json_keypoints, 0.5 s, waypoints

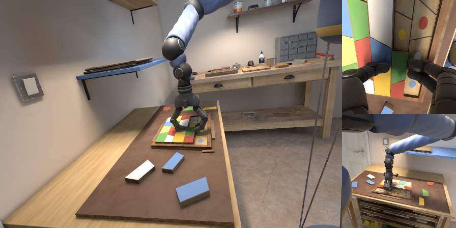R 599 -321 42, 0 0 -100, -95 30 0, 42, tips 0 -33 159, 15 31 160, -15 31 161. Base. Camera 718 419 388, -6 -94 -32, -98 11 -16
{"arm": {"points": [598.3, -321.3, 162.2, 628.1, -330.1, 42.3, 569.2, -311.5, 42.2], "thumb": [0.0, -33.2, 158.8], "index": [15.2, 31.0, 160.3], "middle": [-15.2, 31.2, 160.6]}, "base": [0.0, 0.0, 0.000]}

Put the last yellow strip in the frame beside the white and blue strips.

{"arm": {"points": [578.0, -351.0, 178.5, 608.8, -354.0, 58.6, 547.6, -346.4, 58.5], "thumb": [0.0, -32.5, 159.0], "index": [15.2, 31.1, 160.2], "middle": [-15.2, 30.9, 160.5]}}
